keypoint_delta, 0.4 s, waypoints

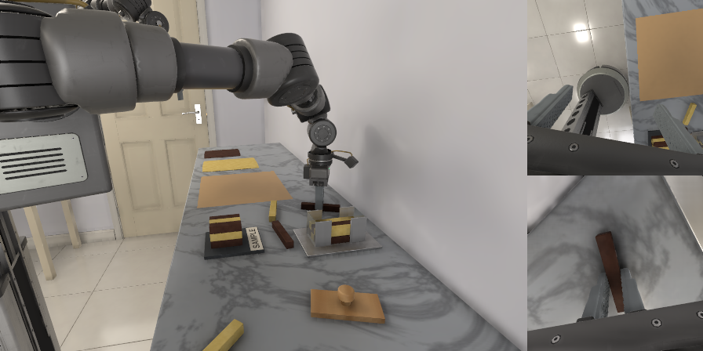R 149 333 764, 0 100 0, -27 0 -96, 17. L -329 29 973, 0 100 0, 98 0 -19, 110. Base. Camera 352, -1 30 95, 100 3 0

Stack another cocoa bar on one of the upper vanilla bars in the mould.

R500476498498501494501501506 L500500500500499502499499500 B500500501
